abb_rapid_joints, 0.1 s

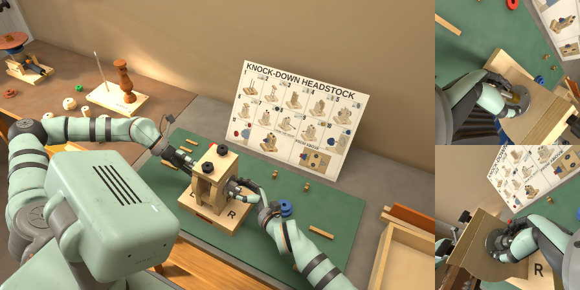R joints 45 55 -53 118 -139 12 -56, 459 -11 146, -12 99 7, 93 13 -34, 41, tips 13 13 104, 20 67 105, 5 66 105. L joints 72 77 -73 110 -58 47 -88, 465 115 146, -6 -100 -2, -18 -1 98, 40, tips 12 -13 104, 20 -66 105, 5 -66 106. Torso joints 240. Base. Camera -18 -257 908, 58 36 -74, 50 -87 -3
T_ROB_R: MoveAbsJ [45.1,55.0,-52.8,118.3,-139.5,11.8,-56.0], vmax, fine, tool0;
T_ROB_R: g_MoveTo 41.2;
T_ROB_R: Set_thumb [12.7,12.8,104.4];
T_ROB_R: Set_index [19.7,67.1,104.9];
T_ROB_R: Set_middle [5.3,66.1,104.9];
T_ROB_L: MoveAbsJ [72.2,76.6,-72.8,110.2,-58.1,46.8,-87.7], vmax, fine, tool0;
T_ROB_L: g_MoveTo 40.5;
T_ROB_L: Set_thumb [12.5,-13.1,104.3];
T_ROB_L: Set_index [20.1,-65.9,105.4];
T_ROB_L: Set_middle [5.0,-66.4,105.6];
Set_torso [239.9];
Set_base [0.0,0.0,0.0];

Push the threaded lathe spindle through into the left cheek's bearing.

T_ROB_R: MoveAbsJ [45.2,56.6,-53.3,118.7,-138.3,10.5,-55.8], vmax, fine, tool0;
T_ROB_R: g_MoveTo 42.4;
T_ROB_R: Set_thumb [12.2,13.0,104.4];
T_ROB_R: Set_index [19.7,69.1,105.0];
T_ROB_R: Set_middle [5.3,66.2,104.9];
T_ROB_L: MoveAbsJ [71.8,77.1,-72.5,110.1,-57.7,47.4,-88.6], vmax, fine, tool0;
T_ROB_L: g_MoveTo 47.1;
T_ROB_L: Set_thumb [12.5,-7.1,104.3];
T_ROB_L: Set_index [20.1,-70.9,105.4];
T_ROB_L: Set_middle [5.0,-71.4,105.6];
Set_base [0.0,0.2,0.0];
